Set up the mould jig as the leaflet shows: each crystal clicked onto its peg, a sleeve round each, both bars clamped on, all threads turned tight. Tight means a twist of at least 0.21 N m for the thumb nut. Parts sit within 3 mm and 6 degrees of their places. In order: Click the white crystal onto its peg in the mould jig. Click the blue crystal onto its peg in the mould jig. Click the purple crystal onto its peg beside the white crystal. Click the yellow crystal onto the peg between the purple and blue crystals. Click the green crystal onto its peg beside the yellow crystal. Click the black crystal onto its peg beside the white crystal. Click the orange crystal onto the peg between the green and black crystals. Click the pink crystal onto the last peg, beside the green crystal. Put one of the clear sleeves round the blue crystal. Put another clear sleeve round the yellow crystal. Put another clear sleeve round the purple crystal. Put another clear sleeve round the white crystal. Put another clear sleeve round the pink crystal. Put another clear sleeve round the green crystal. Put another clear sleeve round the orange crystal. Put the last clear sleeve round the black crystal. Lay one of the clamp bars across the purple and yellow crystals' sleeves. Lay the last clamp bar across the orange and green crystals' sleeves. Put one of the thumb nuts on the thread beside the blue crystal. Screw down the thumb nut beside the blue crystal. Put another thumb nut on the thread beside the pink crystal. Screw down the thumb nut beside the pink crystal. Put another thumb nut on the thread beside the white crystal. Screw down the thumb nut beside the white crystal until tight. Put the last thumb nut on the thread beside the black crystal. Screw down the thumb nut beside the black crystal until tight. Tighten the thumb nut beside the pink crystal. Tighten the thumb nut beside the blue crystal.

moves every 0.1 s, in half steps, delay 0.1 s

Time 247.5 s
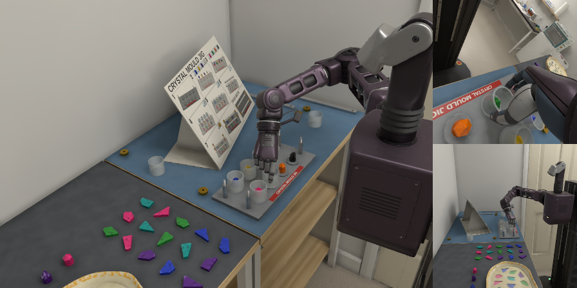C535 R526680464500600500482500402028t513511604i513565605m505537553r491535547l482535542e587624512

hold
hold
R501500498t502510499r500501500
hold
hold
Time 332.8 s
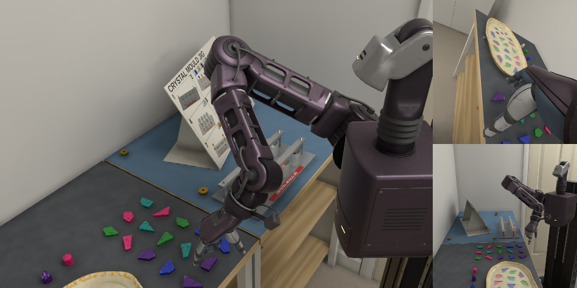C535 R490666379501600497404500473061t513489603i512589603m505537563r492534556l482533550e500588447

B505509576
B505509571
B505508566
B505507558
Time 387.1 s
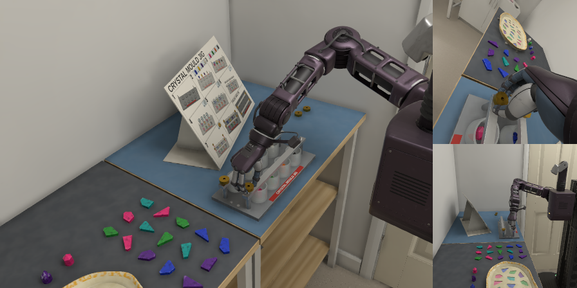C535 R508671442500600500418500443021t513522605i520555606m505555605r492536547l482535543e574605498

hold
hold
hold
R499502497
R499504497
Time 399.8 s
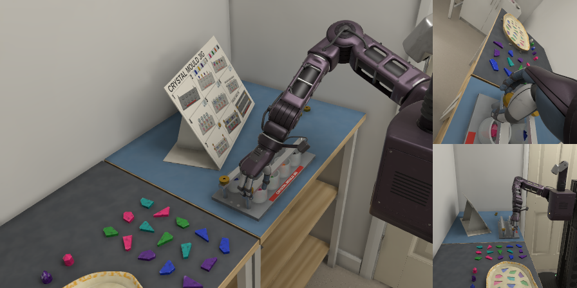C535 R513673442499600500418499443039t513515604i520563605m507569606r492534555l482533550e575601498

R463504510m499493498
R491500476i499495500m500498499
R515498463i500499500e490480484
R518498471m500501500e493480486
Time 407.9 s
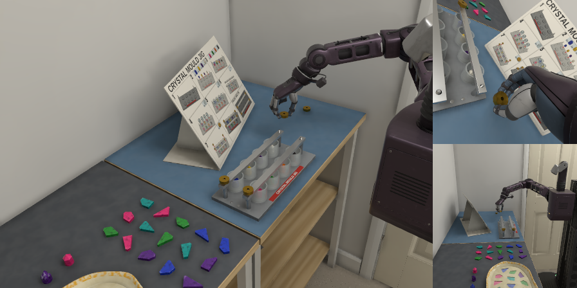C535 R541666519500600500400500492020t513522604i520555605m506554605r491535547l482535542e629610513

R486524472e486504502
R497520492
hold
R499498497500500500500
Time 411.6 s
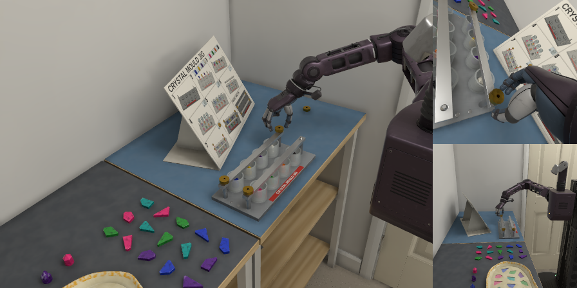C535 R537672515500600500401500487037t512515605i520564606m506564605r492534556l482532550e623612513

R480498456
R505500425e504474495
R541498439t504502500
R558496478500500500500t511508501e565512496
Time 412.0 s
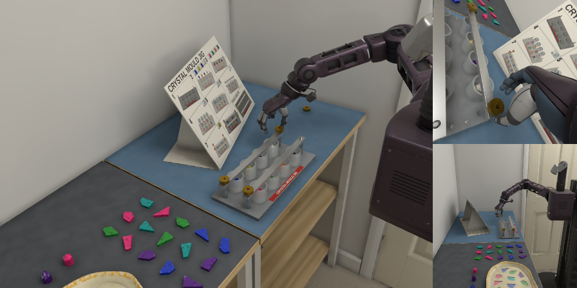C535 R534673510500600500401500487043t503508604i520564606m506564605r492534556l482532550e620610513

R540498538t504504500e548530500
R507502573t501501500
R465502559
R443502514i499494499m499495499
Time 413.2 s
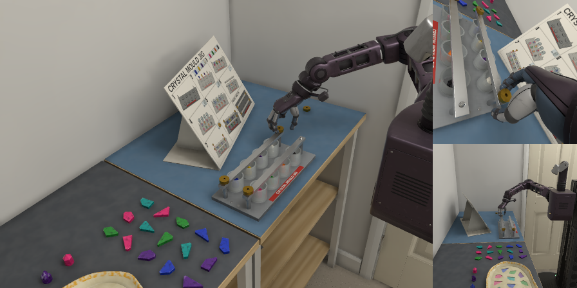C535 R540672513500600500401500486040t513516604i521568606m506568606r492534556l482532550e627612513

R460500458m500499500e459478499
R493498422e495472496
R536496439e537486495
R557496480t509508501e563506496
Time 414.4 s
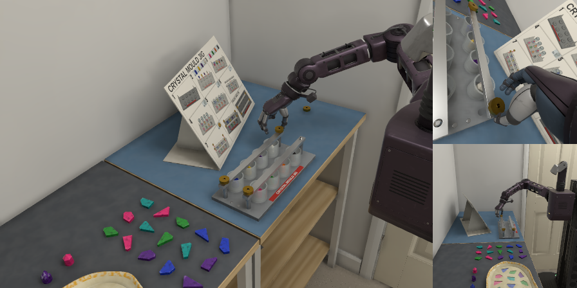C535 R534673510501600500401501487042t505508604i520563606m506563605r492534556l482532550e620610513

R541498540t503503500e548526500
R505502572t500501500
R464502556
R442502516m498494499
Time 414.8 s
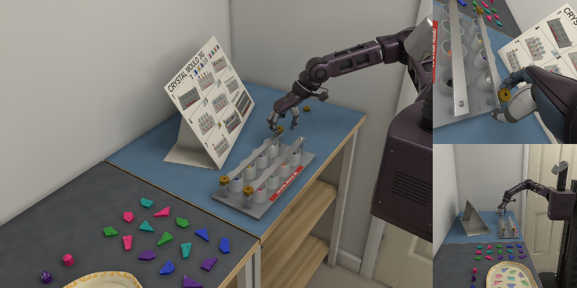C535 R541672513500600500401500486041t514515605i522569606m506568606r492534556l482532550e627613513

R458500457m499499500
R495498423e495476496
R538496440
R557496480t510508500
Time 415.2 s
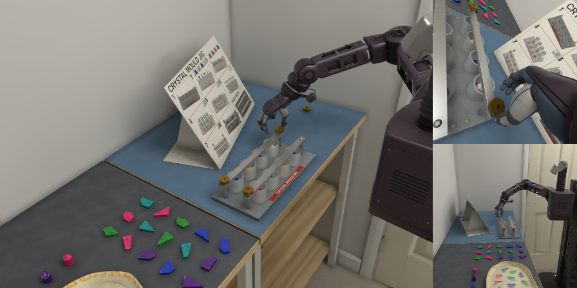C535 R534673510501600500401501487043t504508604i520563606m505563605r492534556l482532550e621611513

R539500540t503503500
R507502573
R464502556
R443502514m500495499
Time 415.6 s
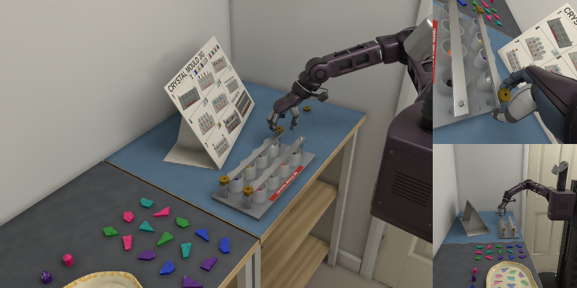C535 R541672513500600500401500486041t513515604i522569606m505568606r492534556l482532550e627613513

R458500457e456482500
R494498425e495472496
R538496440e536482494
R557496480t508508500
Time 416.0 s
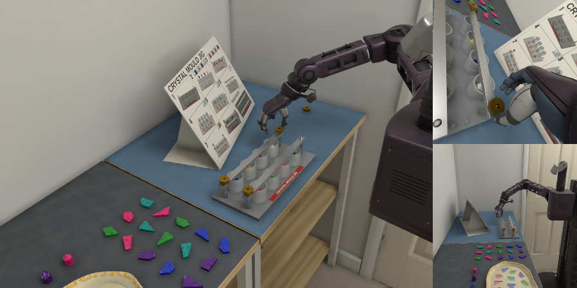C535 R534673510501600500401501487043t505508604i520563606m505563605r492534556l482532550e620610513

R540500538t502503500m500501500
R505502572
R463502558m498495499
R442502516m499494499
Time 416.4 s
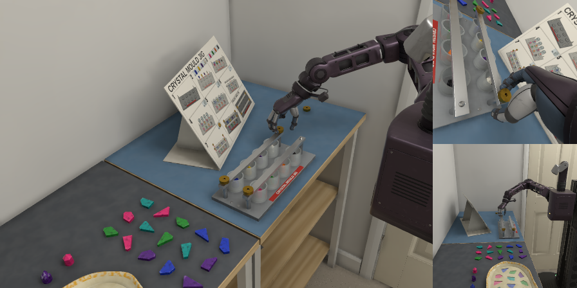C535 R540673513500600500401500486041t513515605i522568606m506568606r492534556l482532550e627612513

R460500458m500498500e459480499
R493498422e493480497
R538496440e538500498
R558496482t509508500
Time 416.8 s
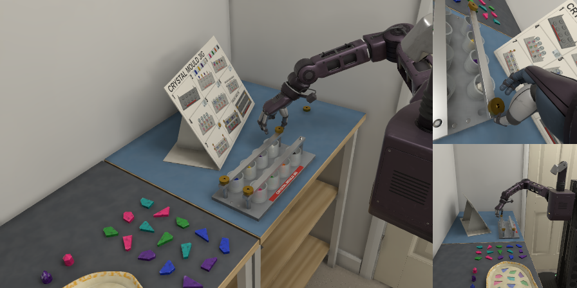C535 R534673510501600500401501487043t505508604i520563606m505563605r492534556l482532550e620610513

R542500539t503504500
R505502572t501501500
R464504556t499500500
R442502516m499494499
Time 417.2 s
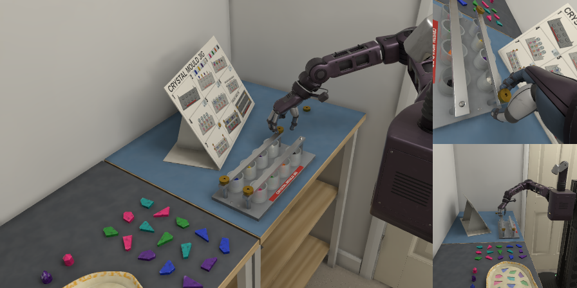C535 R541673513500600500401500486040t513516605i522568606m506568606r492534556l482532550e627613513

R458500457m500499500
R494496425e495474496
R538496440
R558496478t510507501
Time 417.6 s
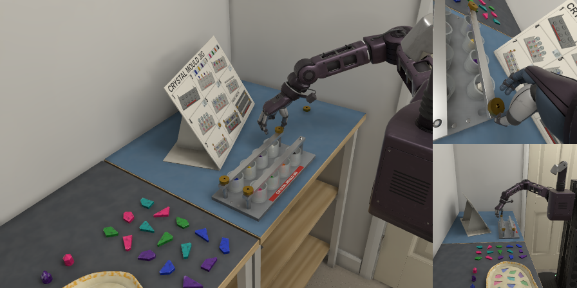C535 R534673510501600500401501487042t504509604i520563606m506563605r492534556l482532550e621611513

R542500539t504504500
R504502574t501501500
R463504558m498495499
R442504516m498494499
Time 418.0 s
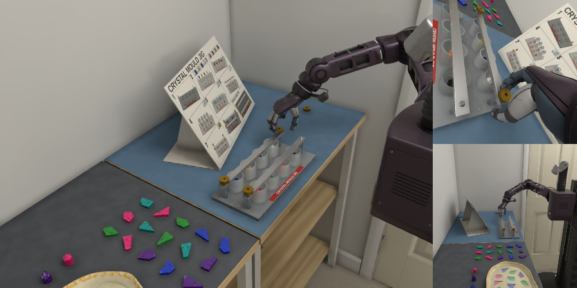C535 R541673513500600500401500486041t513515605i522568606m507569606r492534556l482532550e627613513

R458498457m499499500e459478499
R492496424e489470495
R538496440
R560496479t509508501
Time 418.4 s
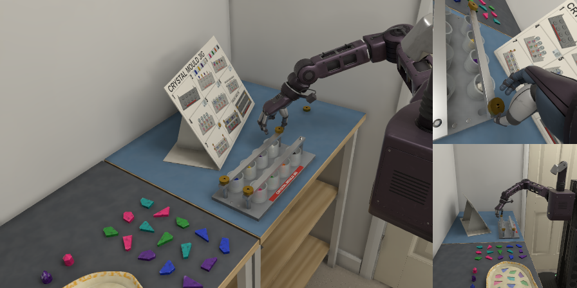C535 R534674510501600500401501487043t505508604i520563606m505563605r492534556l482532550e620610513

R542500539t503504500e548528500
R507502573t501501500e509530504
R479502561t499500500m499494499
R471502524m500494499
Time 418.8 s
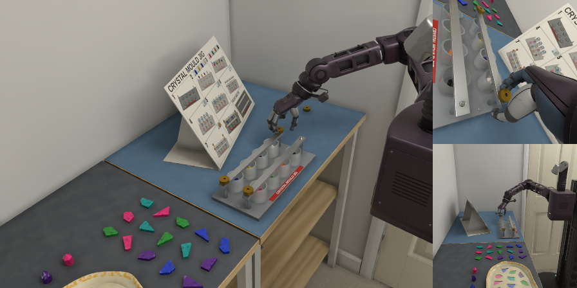C535 R541673513500600500401500486041t513516605i522569606m505569606r492534556l482532550e627613513

R482500481m500499500
R497498459
R504498467
hold
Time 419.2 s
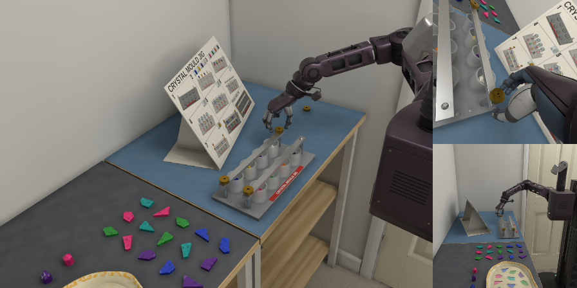C535 R537673513500600500401500487036t512515605i520563606m505563605r492534556l482532550e624613514

R499500497
hold
R497500501
R496498518
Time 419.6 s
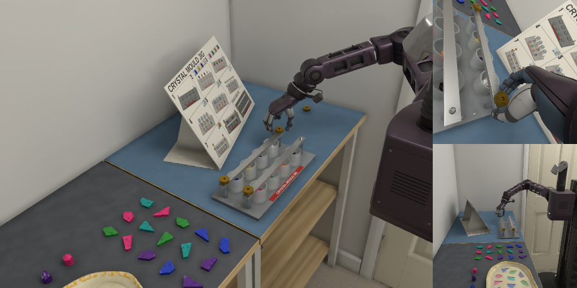C535 R538673512500600500401500487036t512515605i520563606m505564606r492534556l482532550e624612513

R490498533
R478498525
R470498499
R481500454
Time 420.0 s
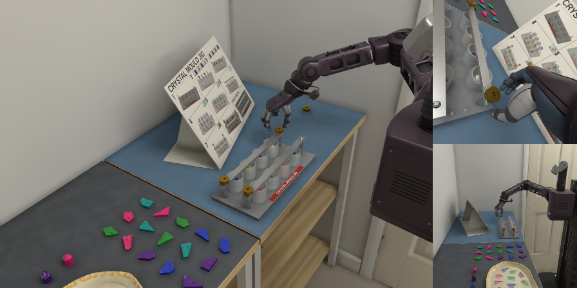C535 R535673517500600500401500487036t512515605i520563606m505564606r492534556l482532550e622614514

R505500425e504476495
R540498441t505502500
R558496478t512508501
R541498536t505504500
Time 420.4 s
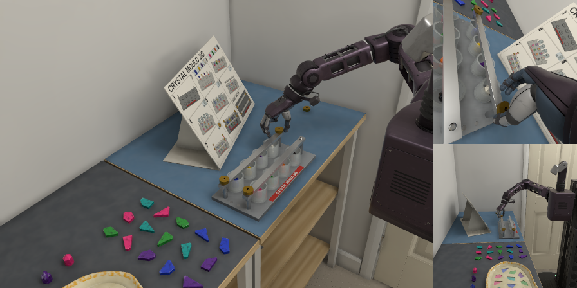C535 R536674507500600500401500487040t509512605i520564606m505564606r492534556l482532550e623610513

R507502573t501501500
R465502559t499500500m499495499
R442502516m500495499
R458500457e456480500
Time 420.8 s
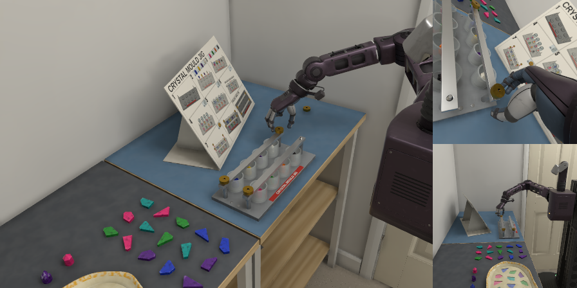C535 R538673516500600500401500487037t514515605i521566606m505565606r492534556l482532550e625613513

R493498422e491472496
R538496440m500501500e537484495
R557496480t510508500m500501500e563506496
R540500538t503504500e545516498
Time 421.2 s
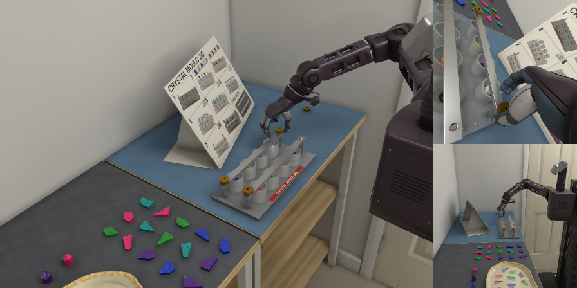C535 R536673507500600500401500487039t510512605i520564606m506563605r492534556l482532550e623610513

R507500573t501501500e505518502
R479502561t499500500m498494499e479506504
R471502524m498493499e468498503
R480500480m499498500
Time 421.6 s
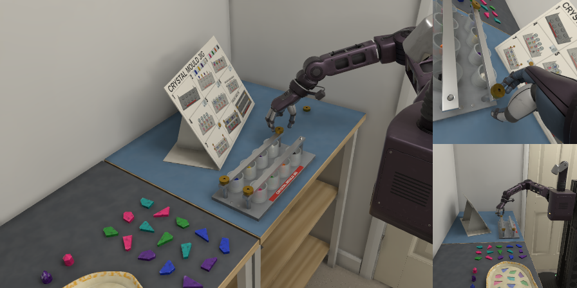C535 R539673516500600500401500486038t513516605i521566606m506565605r492534556l482532550e626612513

R495498458502494501500
R504498467502466501500m501501500
R503500488500438500500
R500502500498420499500
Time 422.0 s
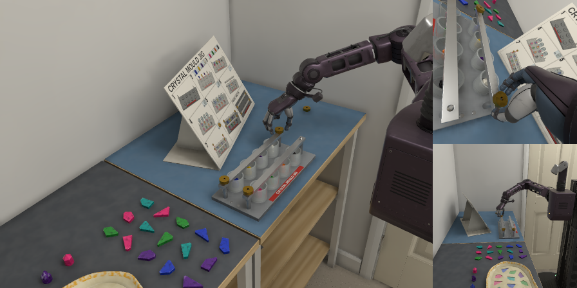C535 R538673512500600501403500478035t513516605i520563606m505563605r492534556l482532550e623612514

R498500499498416499500
R497500497500416500500e440522502
R500498496500422500500
R499498497500450500500
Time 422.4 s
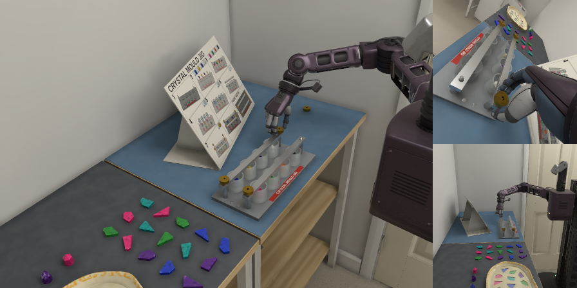C535 R538674512500600500431500427036t512516605i520563606m506564605r492534556l482532550e614619515

hold
hold
hold
R502500496
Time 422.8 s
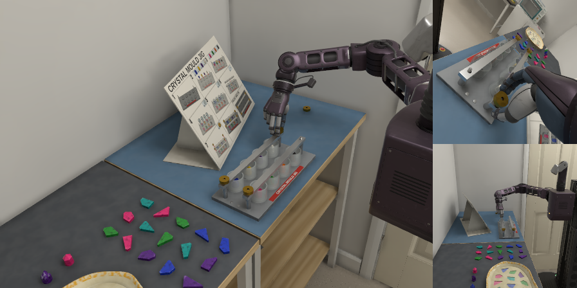C535 R537674512500600500449500414036t512516605i520563606m506564605r492534556l482532550e609620514

R502500496
Rt500505500i500494500m500495500
hold
Rt500505500i500494500m500495500
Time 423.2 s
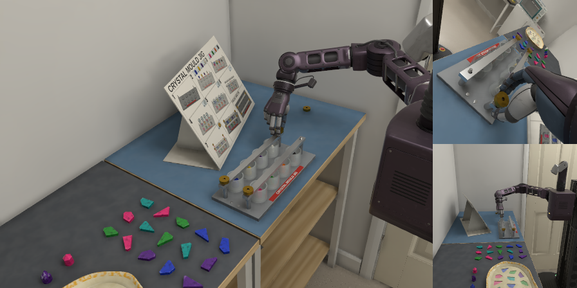C535 R538674512500600500449500414034t512516605i520562606m506563605r492534556l482532550e609620514

Rt500505500i500494500m500495500
Rt500505500i500494500m500495500
Rt500500499i500493500m500495500
Rt500506499i499496499m499498499
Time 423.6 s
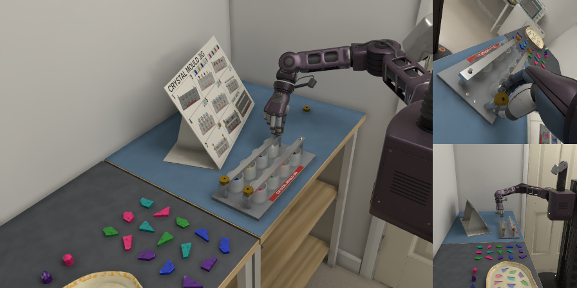C535 R538674512500600500449500414023t513521605i520556606m506557606r492534556l482532550e609620514

Rt501517495i499492497m499493497r500500498l501501499
R503500499t503528490i498488495m499489495l501500498
Rt503529489i498486495m500488495r500500497
Ri498484494m500487494l501500498
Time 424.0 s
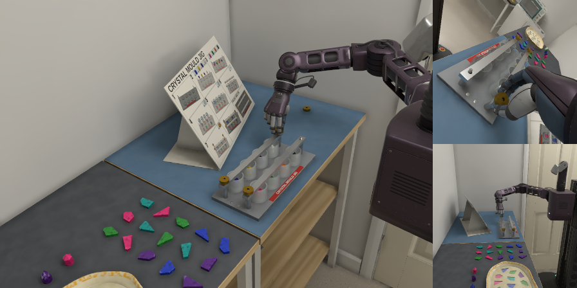C535 R538674512500600500448500414020t513523604i520555606m505556605r492534554l482533549e610620514

Rm500486494r500500498l501500498
Rr500500498
Rr500500498l500500498
hold
R501498498500508500500t501527489r500500498l500500498
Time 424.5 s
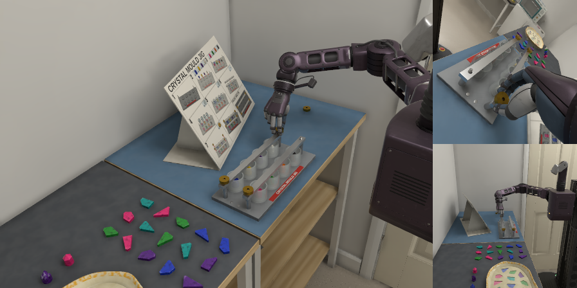C535 R538674512500600500448500414019t514524604i521554605m506556605r492533551l483533546e610620514

R501498498500522500500
R501498498500534500500
R501498498500538500500t502523491i496487496m499488495r500501498l500501499e530486501
R499498497500538500500t504525490i496487495m499486494
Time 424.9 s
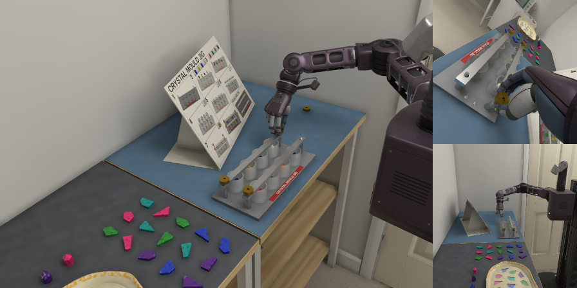C535 R538674512501600500434500424019t511524604i522553605m506556605r492533549l482533544e613620515

R498498499502538501500t506526489i496486495
R497498501502540501500r500501499l500501499
R497498501500540500500m498485494
R497498503500540500500
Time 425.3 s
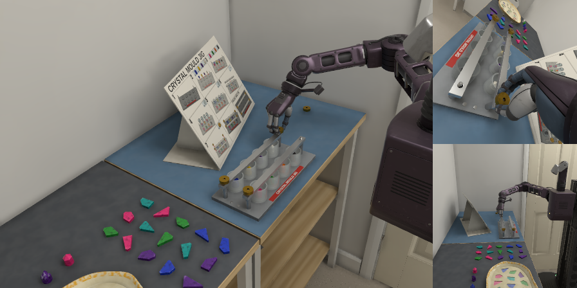C535 R538674511501600500417501445018t510524604i520553605m507557605r492534548l482534543e619617514

R498498504500542500500
R498498504502542501500t507526489i498486495r499501499l500501500e520476496
R498498504502540501500
R498498504502540501500
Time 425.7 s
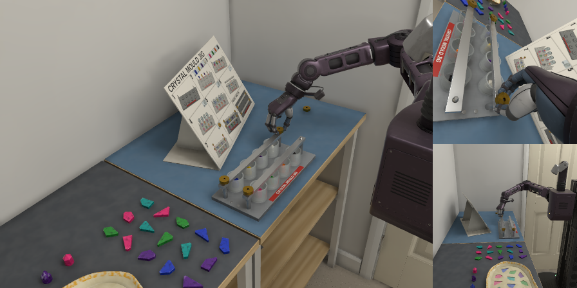C535 R538674511501600500405501470018t511525604i520553605m505557605r492535547l482535543e623614514

R498498504500540500500
R500498504500540500500
R500500504500540500500e507496499
R500500504502542501500e506508501
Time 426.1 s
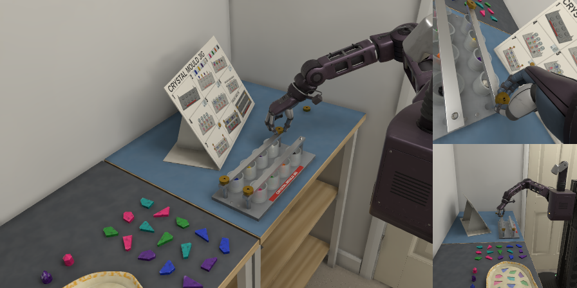C535 R538674511501600499400501497018t512525604i521553605m505557605r491536547l482535543e624610513

R500498504502542501500
R500498504500536500500t507525490m499483493r500501500
R500498504500526500500
R502498505501518498500
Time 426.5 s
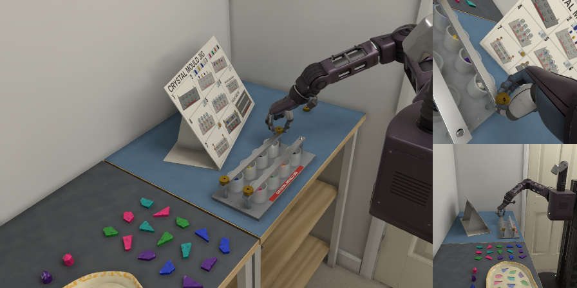C535 R538674511500600499402500522018t511525604i521553605m505557605r491536547l482536543e625611513

R502498505503516499500
R502498505503516499500
R502498505500516500500
R502498505500512500500t509525490m499483492
